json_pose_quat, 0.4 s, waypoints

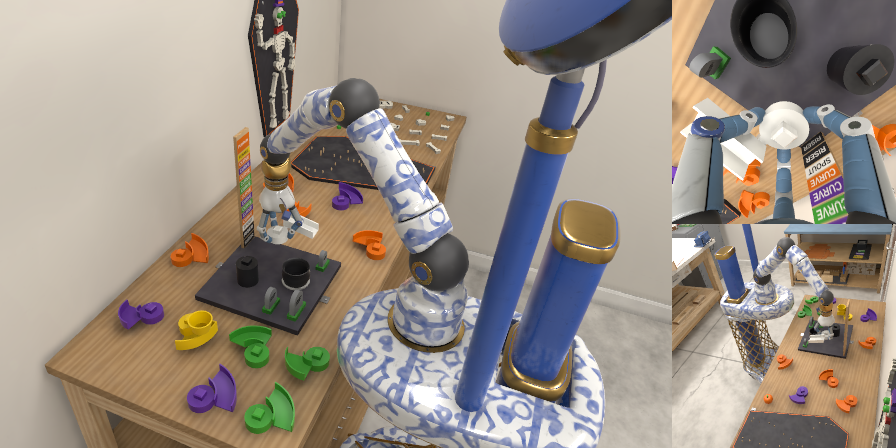R 511 -206 113, -1 0 -100, 98 21 -1, 49, tips 0 -32 146, 28 16 146, -28 16 146. Base. Camera -30 819 999, 28 -75 -59, -93 -38 5
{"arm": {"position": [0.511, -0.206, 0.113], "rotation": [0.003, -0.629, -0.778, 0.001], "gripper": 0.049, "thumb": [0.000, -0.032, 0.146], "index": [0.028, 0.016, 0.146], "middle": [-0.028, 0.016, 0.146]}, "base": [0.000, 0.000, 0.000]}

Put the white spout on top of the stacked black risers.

{"arm": {"position": [0.537, -0.117, 0.133], "rotation": [0.005, -0.642, -0.767, 0.000], "gripper": 0.034, "thumb": [0.000, -0.006, 0.134], "index": [-0.004, -0.003, 0.128], "middle": [0.005, -0.003, 0.127]}}
